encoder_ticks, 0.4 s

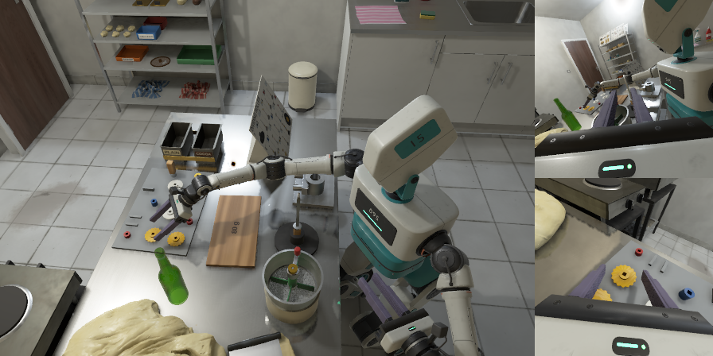R joints 80 34 -57 41 -124 48 10, 817 -424 58, 80 -7 -60, -9 -100 0, 85. L joints 49 57 1 98 -33 89 -46, 361 230 328, -5 -100 -7, -98 6 -18, 32. Torso joints 202. Base. Camera 781 549 1210, -29 -63 -72, -90 44 -3
2953,2433,1397,2515,633,2593,2158,85,2603,2696,2061,3162,1671,3061,1523,32,202,0,0,2048

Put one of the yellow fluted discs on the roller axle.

2954,2374,1404,2387,659,2532,2088,85,2603,2696,2061,3162,1671,3061,1523,32,202,0,0,2048
